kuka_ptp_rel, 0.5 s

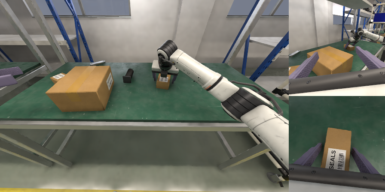R joints 78 12 -62 68 -141 92 59, 688 -118 23, 53 -14 -84, -25 -97 0, 102. L joints -3 48 56 110 -61 81 -27, 404 397 215, 70 -71 -8, -69 -70 17, 128. Torso joints 183. Camera 154 1 359, 75 1 -67, 1 -100 0

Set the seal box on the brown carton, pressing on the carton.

R: PTP_REL {A1 0.13, A2 -0.04, A3 0.04, A4 -0.07, A5 0.06, A6 0.09, A7 -0.06}
L: PTP_REL {A1 13.70, A2 1.33, A3 -17.61, A4 1.67, A5 -5.92, A6 -4.19, A7 8.70}
SET_torso({t1 -1.3})
